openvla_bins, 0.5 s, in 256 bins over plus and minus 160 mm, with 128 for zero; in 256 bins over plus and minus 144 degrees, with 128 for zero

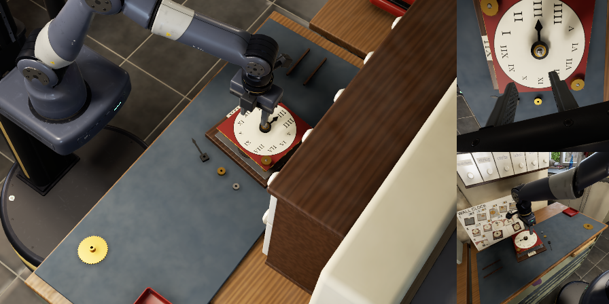R 61 -88 1586, -1 50 87, 85 46 -25, 44. Base. Camera 1478, 1 -50 -87

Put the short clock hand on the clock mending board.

149 136 156 128 133 136 102 128 128 128
